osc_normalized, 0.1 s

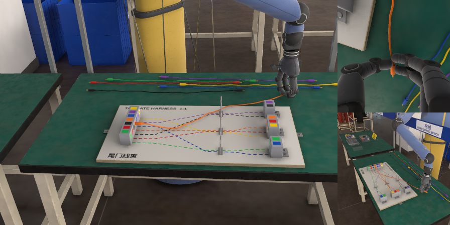R 789 -37 25, 0 0 -100, -88 48 0, 0, tips 0 -14 158, 15 5 160, -15 13 160. Base. Camera 1666 -1317 882, -68 51 -52, 62 78 -6

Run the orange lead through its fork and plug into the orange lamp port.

[0.005, -0.003, 0.011, 0.000, 0.000, 0.000, 1.00, 0.000, 0.007, -0.004, 0.000, -0.008, -0.003, 0.000, 0.000, 0.000, 0.000, 0.000, 0.000]
